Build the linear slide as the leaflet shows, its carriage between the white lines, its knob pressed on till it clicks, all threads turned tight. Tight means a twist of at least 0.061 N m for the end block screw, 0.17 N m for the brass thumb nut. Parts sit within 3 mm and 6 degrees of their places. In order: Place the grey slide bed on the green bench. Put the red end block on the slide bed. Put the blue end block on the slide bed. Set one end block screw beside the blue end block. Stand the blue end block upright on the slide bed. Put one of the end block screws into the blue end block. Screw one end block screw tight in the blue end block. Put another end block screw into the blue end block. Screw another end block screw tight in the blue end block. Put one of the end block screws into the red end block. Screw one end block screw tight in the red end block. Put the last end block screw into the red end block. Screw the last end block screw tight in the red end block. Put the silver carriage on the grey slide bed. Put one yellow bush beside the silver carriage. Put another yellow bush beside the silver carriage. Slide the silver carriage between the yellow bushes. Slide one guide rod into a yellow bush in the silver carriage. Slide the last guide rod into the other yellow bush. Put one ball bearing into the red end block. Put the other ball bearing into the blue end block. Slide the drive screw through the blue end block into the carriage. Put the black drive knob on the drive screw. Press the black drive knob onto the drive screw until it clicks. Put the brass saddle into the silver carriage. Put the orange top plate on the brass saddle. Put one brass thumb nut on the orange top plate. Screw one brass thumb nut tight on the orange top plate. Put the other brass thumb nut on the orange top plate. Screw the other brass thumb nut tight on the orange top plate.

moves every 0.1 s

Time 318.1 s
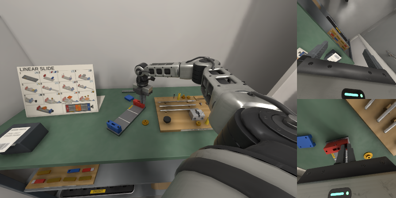C536 R492599378499600500579501438007e554534342 L389540253500600500427500432110e399491182 E457536

R500500499499556500500
R500500499499556500500
R500500500499556499500
R500500500499552499500e499497501
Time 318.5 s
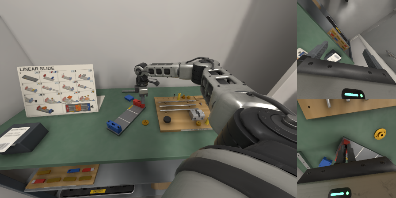C536 R492599378500600500507500400007e554534342 L389540253500600500427500431110e399491182 E457536

R500500499500532500500
R500500499500511500500
hold
hold
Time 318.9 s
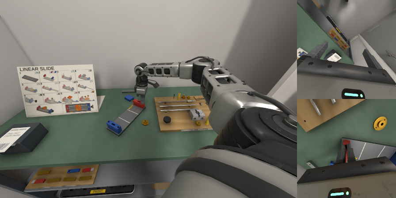C536 R492599378500600500488500401007e554533342 L389540253500600500427500431110e399491182 E457536

R501500499500500500510
R501500499500500500508
hold
hold
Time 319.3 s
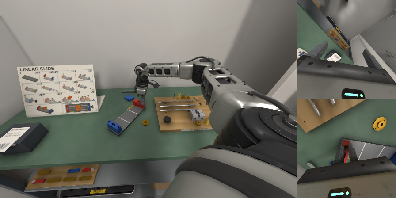C536 R492600378500600500488500401015e554533342 L389540253500600500427500431110e399491182 E457536

R499499501500486500500
R499499500500463500500
R500500500500447500500
R501500500500442500500
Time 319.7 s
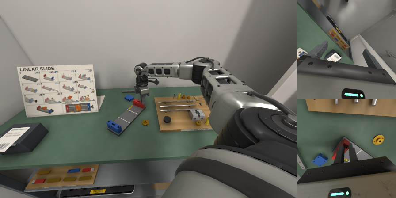C536 R492599378500600500545500410015e554534342 L389540253500600500427500431110e399491182 E457536

R500500500500442500500
R500500500500441500500e500499501
R500500500500441500500
R499500500501441501500
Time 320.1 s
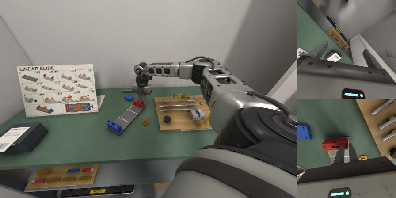C536 R492599378500600499598500478015e554534342 L389540253500600500427500431110e399491182 E457536

R500500500501441501500
R500500500500442500500
R500500500500455500485e499498501
R500501500500478500500
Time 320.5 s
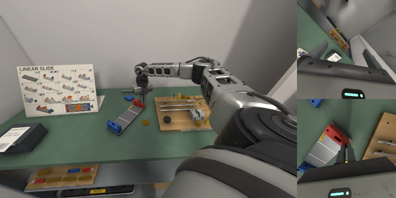C536 R492599378500600500587500549007e554534342 L389540253500600500427500431110e399491182 E457536

hold
hold
R499500500500513500500
R499500500500537500500
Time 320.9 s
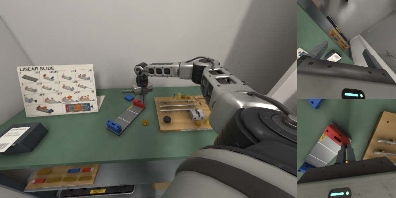C536 R492599378500600500593500536007e554534342 L389540253500600500427500431110e399491182 E457536

R499500499500553500500
R500500499500558500500
R500500499499559500500
R500500500499559500500e500497501
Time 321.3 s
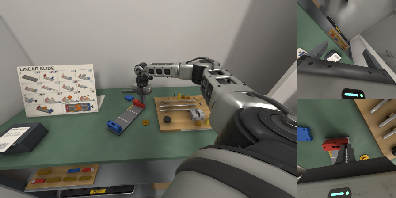C536 R492599378499600499588500452008e554534342 L389540253500600500427500431110e399491182 E457536

R500500501500559500500
R501500500500559499500
R501500500499559499500
R501500499499559500500
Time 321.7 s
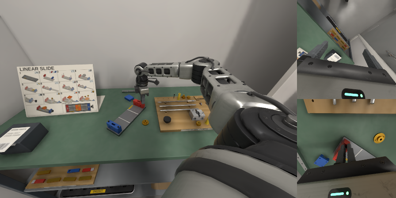C536 R492599378500600500519500402007e554534342 L389540253500600500427500431110e399491182 E457536

R501500499500546500500
R501500499500523499500
hold
R500500499499500500500
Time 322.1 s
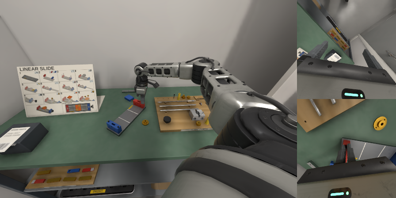C536 R492599378500600500487500401007e554534342 L389540253500600500427500431110e399491182 E457536

hold
hold
R500500499500499500510
R500500499500500500508
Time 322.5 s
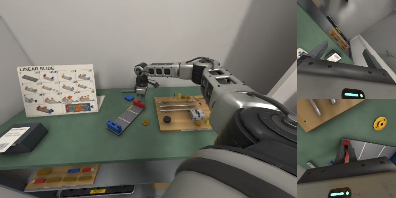C536 R492599378500600500488500401017e554534342 L389540253500600500427500431110e399491182 E457536

R500500499
hold
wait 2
R500496500e501503500 Le501505501
R502491501500500500513
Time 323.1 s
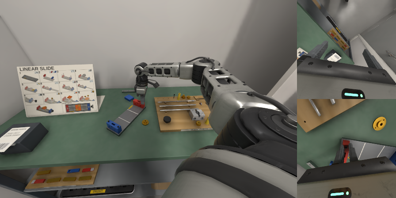C536 R492598378500600500487500401015e554533342 L389539253500600500427500431110e399491182 E457536

R514486506500502500500
R527483512500505500500
R538487517500507500500
R544492520500507500500
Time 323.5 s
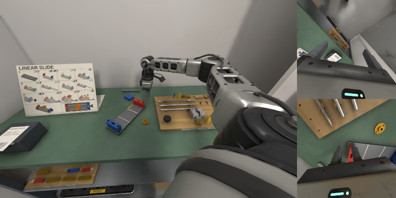C536 R502591382499600500481500402028e561532341 L389538253500600500427500431110e399490182 E457536

R547495521500508500500
R547496521500508500500
R547498521500508499500
R548499520500507499500
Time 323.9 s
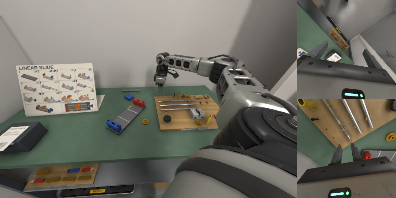C536 R523589392500600500470500405028e570532337 L389538253500600500427500431110e399491182 E457536

R548500520500507500500
R547502520500508500500
R542505519500507500500
R534507516500506499500
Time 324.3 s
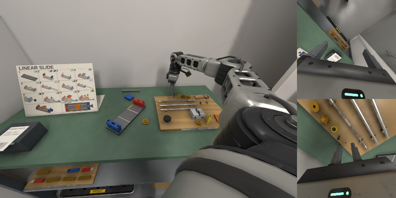C536 R543590400499600499459499409028e574533335 L389538253500600500427500431110e399490182 E457536

R520505509
R507502503
R500500501501500500500
hold
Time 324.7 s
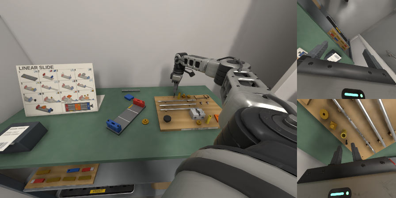C536 R548591403500600500457500410028e574533335 L389538253500600500427500431110e399490182 E457536

R500502500
R500510500500501500500
R499518500
R499518500
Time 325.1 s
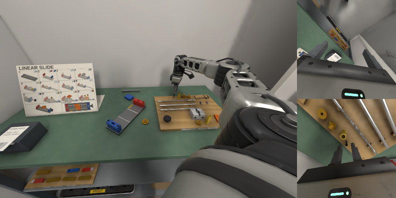C536 R548596403500600500456500410028e574534336 L389538253500600500427500431110e399490182 E457536

R500513500
hold
R500502500
hold
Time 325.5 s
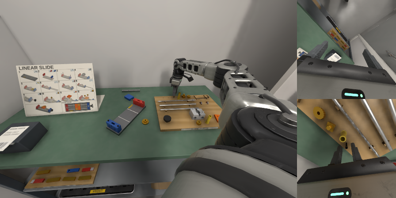C536 R548599403500600500456500410028e573535336 L389538253500600500427500431110e399490182 E457536

R500500500500500500472
hold
hold
hold
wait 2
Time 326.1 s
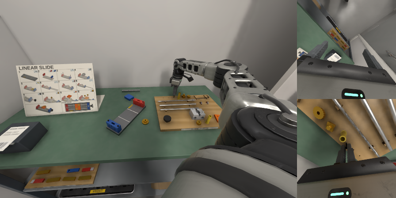C536 R548599403500600500456500410007e573535336 L389538253500600500427500431110e399490182 E457536

R500495500
R499489500
R496482499500497500500
R489479497500492500500
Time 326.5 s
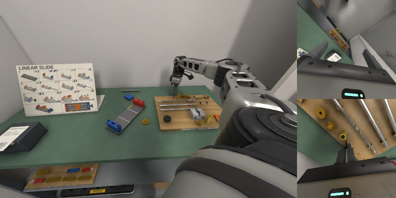C536 R547594402500600500457500410007e574534336 L389538253500600500427500431110e399490182 E457536

R474481493500483500500e497491502 Le500500501
R460485489500476500500
R454488487500473499500
R453491487500472500500
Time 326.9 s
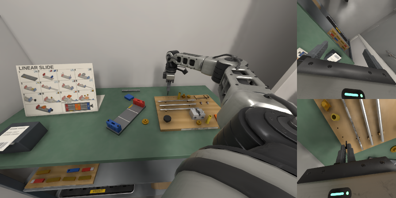C536 R532587398500600500488500401007e571531337 L389538253500600500427500431110e399490182 E457536

R452493487500472500500
R451494487500473500500
R451495487500473500500
R452495487499472500500
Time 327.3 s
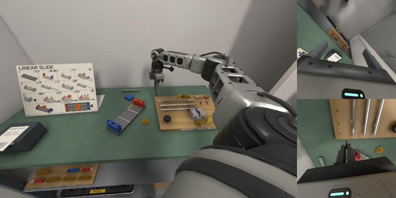C536 R511584393500600501530500405007e561530340 L389538253500600500427500431110e399490182 E457536

R452496487499472501500
R452496487500473501500
R452497487501473500500
R453498487500473500500
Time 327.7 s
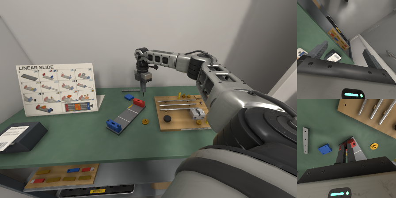C536 R490583387500600500567500426007e547530343 L389538253500600500427500431110e399490182 E457536

R457502488500475500500e467496501
R464505490500479500500
R479503494500488501500
R493501498500496501500
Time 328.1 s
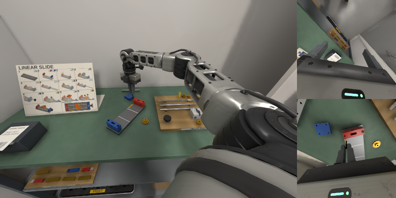C536 R475584382500600500586500449007e536528343 L389538253500600500427500431110e400490182 E457536

hold
hold
hold
R501500502
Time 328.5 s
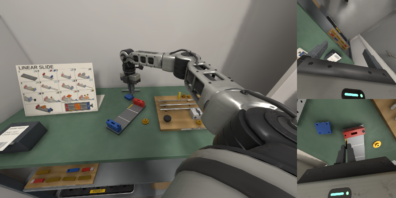C536 R475583382500600500586500449007e536528343 L389538253500600500427500431110e399490182 E457536

R503500504
R503501505
R503501505
R502501505
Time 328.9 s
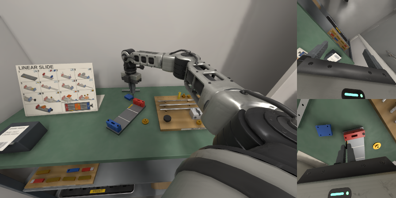C536 R476584385500600500586500449007e535529343 L389538253500600500427500431110e399490182 E457536

R502501505
R502502504499500500500
R502503504
R502504502
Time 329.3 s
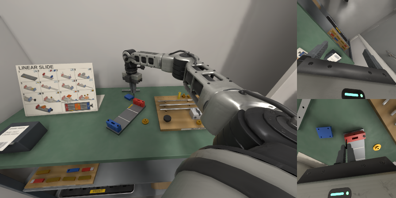C536 R477585386500600499586500449007e534529343 L389538253500600500427500431110e399490182 E457536

R501505501
R500505500
R500506500
R500506500
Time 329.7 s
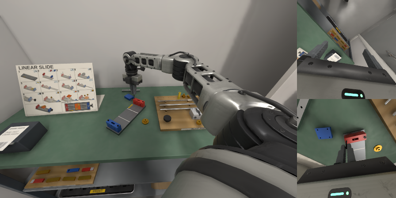C536 R477587386500600499586500449007e534530343 L389538253500600500427500431110e399490182 E457536

R500506500
R500505500
R500505500
R500505500
